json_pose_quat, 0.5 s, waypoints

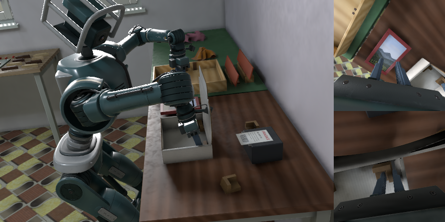R 393 -110 38, 27 -13 -96, 1 -99 13, 19. L 360 279 154, 1 0 -100, 42 -91 0, 32. Base. Camera 321 -1170 747, -3 89 -46, 99 -3 -12
{"right": {"position": [0.393, -0.110, 0.038], "rotation": [0.065, 0.989, 0.013, 0.135], "gripper": 0.019}, "left": {"position": [0.360, 0.279, 0.154], "rotation": [0.000, 0.976, 0.216, 0.004], "gripper": 0.032}, "base": [0.000, 0.000, 0.000]}

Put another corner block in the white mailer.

{"right": {"position": [0.391, -0.080, 0.052], "rotation": [0.058, 0.990, 0.014, 0.131]}, "left": {"position": [0.360, 0.278, 0.154]}}
